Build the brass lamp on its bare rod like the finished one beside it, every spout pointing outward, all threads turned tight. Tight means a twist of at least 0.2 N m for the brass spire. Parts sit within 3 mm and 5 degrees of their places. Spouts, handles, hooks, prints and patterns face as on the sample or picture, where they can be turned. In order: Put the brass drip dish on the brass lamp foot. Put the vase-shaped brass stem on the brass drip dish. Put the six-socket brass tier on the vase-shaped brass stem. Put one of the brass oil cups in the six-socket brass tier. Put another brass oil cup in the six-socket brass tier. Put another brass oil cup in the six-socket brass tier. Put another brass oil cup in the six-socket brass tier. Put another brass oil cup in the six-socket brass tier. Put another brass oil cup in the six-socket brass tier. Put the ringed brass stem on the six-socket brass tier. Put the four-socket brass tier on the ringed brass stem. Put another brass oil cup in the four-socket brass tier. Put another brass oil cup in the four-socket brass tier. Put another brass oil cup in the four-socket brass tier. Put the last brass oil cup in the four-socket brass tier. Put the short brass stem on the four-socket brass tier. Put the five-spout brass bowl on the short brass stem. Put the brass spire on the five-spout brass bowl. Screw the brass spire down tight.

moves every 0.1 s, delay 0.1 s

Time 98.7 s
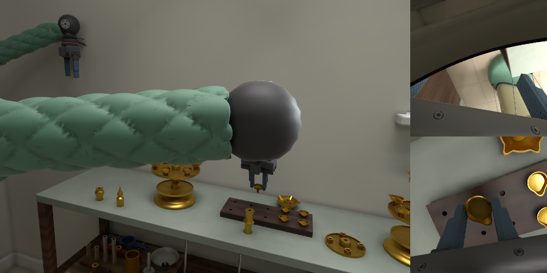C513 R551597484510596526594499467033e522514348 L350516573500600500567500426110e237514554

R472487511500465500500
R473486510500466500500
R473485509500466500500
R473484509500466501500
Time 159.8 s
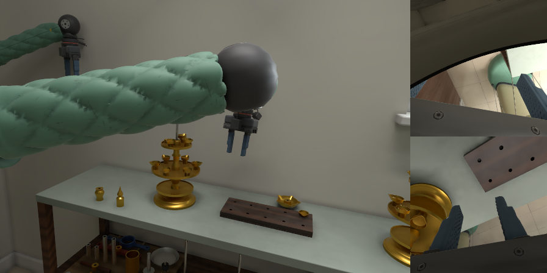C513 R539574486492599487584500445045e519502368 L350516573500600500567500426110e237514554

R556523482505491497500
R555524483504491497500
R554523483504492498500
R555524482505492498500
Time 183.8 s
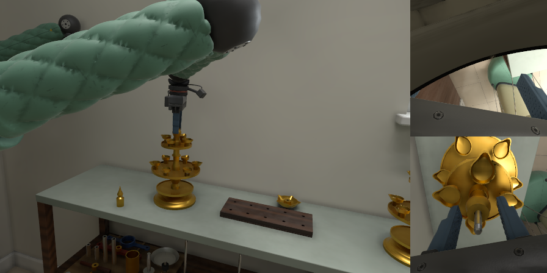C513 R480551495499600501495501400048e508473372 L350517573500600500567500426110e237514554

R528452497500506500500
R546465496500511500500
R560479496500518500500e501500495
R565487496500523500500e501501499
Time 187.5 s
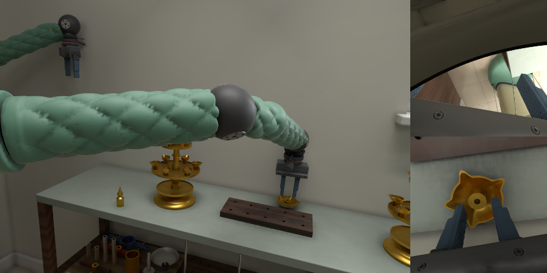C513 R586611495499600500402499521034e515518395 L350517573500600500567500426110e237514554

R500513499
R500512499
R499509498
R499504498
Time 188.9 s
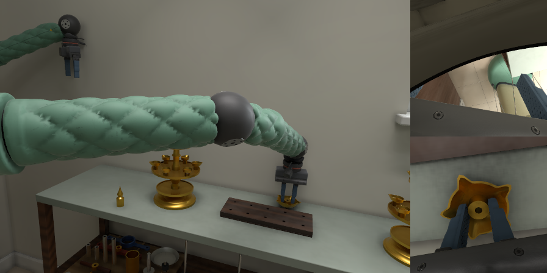C513 R586617495500600500402500521026e515522397 L350517573500600500567500426110e237514554

R499490498
R498477498
R493465496500497500500e498485503
R476458493500492500500
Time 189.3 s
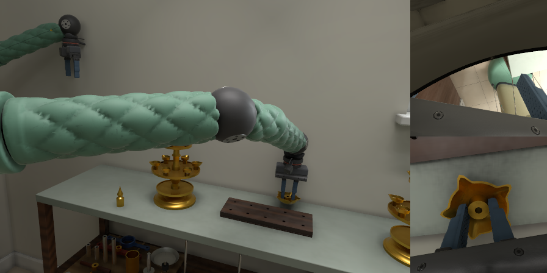C513 R585609495500600500402500520026e515516394 L350517573500600500567500426110e237514554

R459458489500486500500
R449461488500478500500
R445461489500471501500
R446460492500467501500
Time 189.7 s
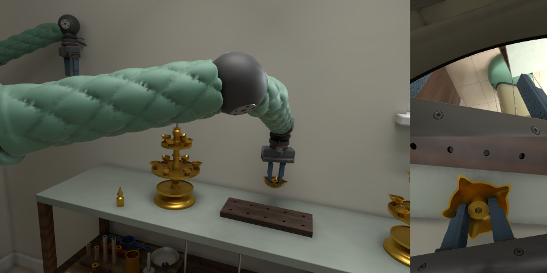C513 R564593491501600500401501489026e516499379 L350516573500600500567500426110e237514554

R449459495500466501500
R449456498500465501500
R452455499500466501500e495480495
R452452501500465500500
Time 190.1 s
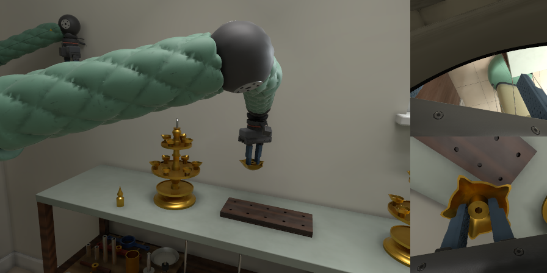C513 R543575491500600500418500443026e515488370 L350517573500600500567500426110e237514554

R453452501500466500500
R452452502500465500500
R454452503500466500500
R454453503499466501500
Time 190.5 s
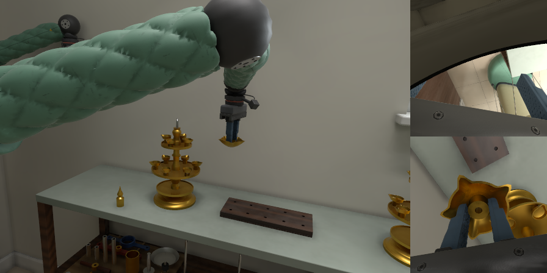C513 R523555493501600500457501410026e512479367 L350516573500600500567500426110e237514554

R453454502499466501500
R450455502500465500500e491485510
R448456501501466500500e491485510
R445463500500470501500e492488512
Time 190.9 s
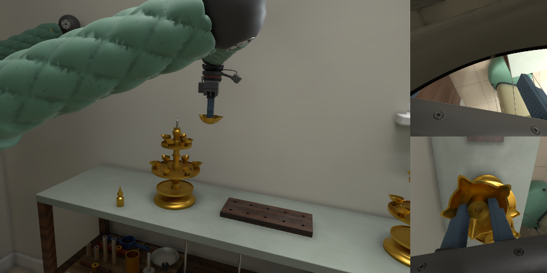C513 R503537494501600500505500400026e509472367 L350517573500600500567500426110e237514554

R443470499500474501500e492490514
R450489498500482500500
R458506498500488500500
R476515498
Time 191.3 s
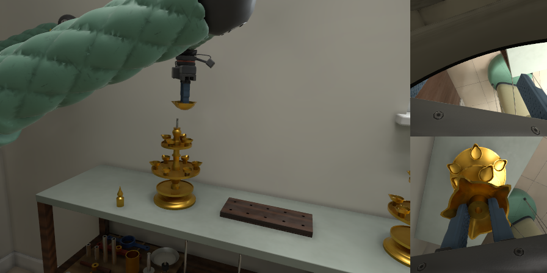C513 R481531495501600500534500406026e506468370 L350517573500600500567500426110e237514554

R492516498500498501500
R500510498
hold
hold
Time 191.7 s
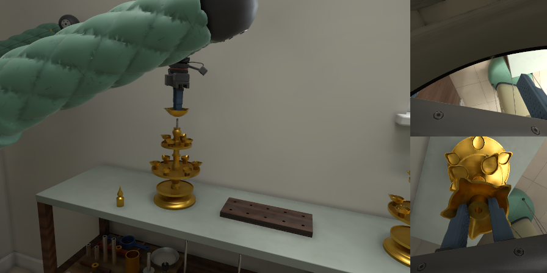C513 R479536495500600500536500407026e507470371 L351517573500600500567500426110e237514554

hold
hold
R501499498
R502501498
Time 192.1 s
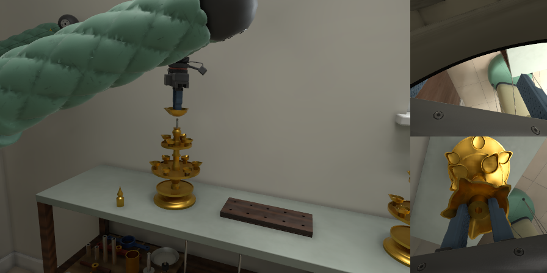C513 R479536495500600500536500407026e507470371 L350517573500600500567500426110e237514554

R502503498
R501504499
R500503499
R499503498
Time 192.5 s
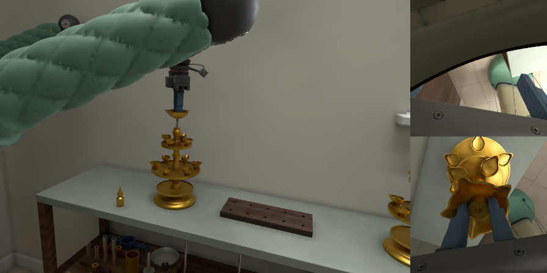C513 R479538495500600500536500407026e507471371 L350517573500600500567500426110e237514554

R499504498
R500503498
hold
hold
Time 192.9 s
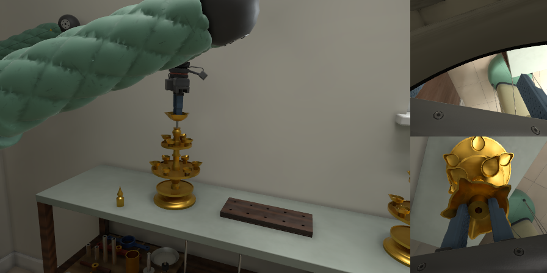C513 R479540495500600500536500407026e508472371 L350517573500600500567500426110e237514554

hold
R499501499
R500505499
R500509498
R500510498
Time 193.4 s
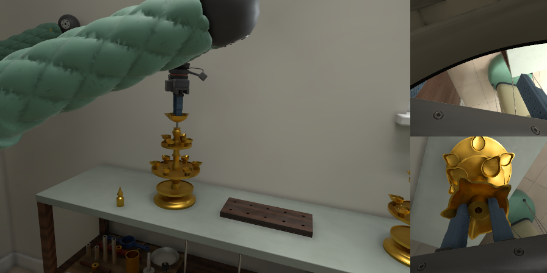C513 R479542495500600500536500407026e508473372 L350517573500600500567500426110e237514554

R500509498e501505508
R500506499e500503507
R499503499
R499502498
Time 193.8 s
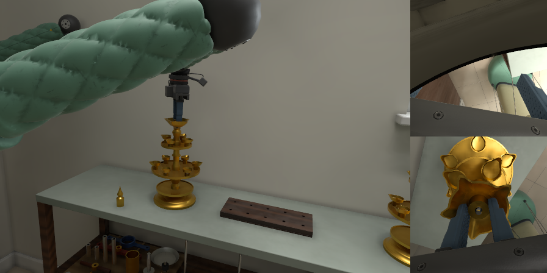C513 R479546495500600500536500407026e509474372 L350517573500600500567500426110e237514554

R500500498
R500499498501500500500
hold
hold
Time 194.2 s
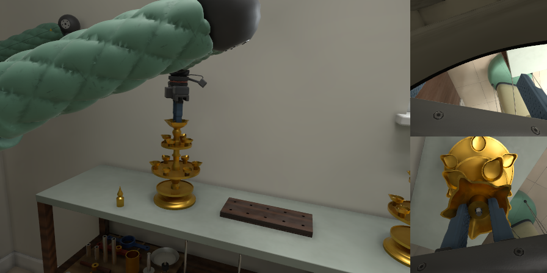C513 R479547495500600500536500407026e509474372 L350517573500600500567500426110e237514554

R500499498500500500510
R500499499500500500505
hold
R500499498
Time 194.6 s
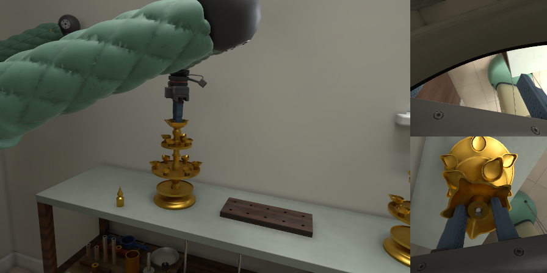C513 R479547495500600500536500407034e509474372 L350517573500600500567500426110e237514554

hold
hold
R500496498
R499485499
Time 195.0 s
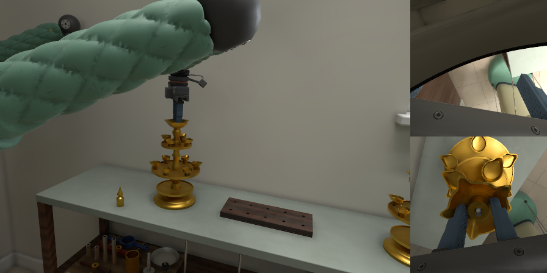C513 R479547495500600500536500407031e509474372 L350517573500600500567500426110e237514554

R497472498500499500509
R488459494500496500500
R476453489501492500500e491482499
R461460483501484500500e492484499
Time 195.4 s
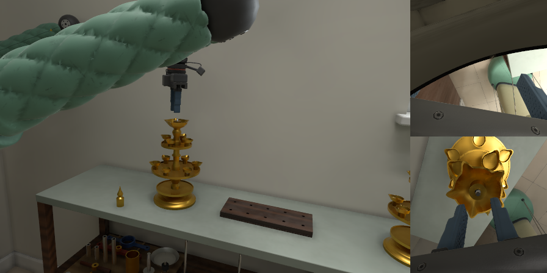C513 R474531493500600501541501409040e506468370 L350517573500600500567500426110e237514554

R449475478500477500500e495491503
R445496477499472500500e499500507
R449516479499471500500e502508512
R460537483500471500500e507520516
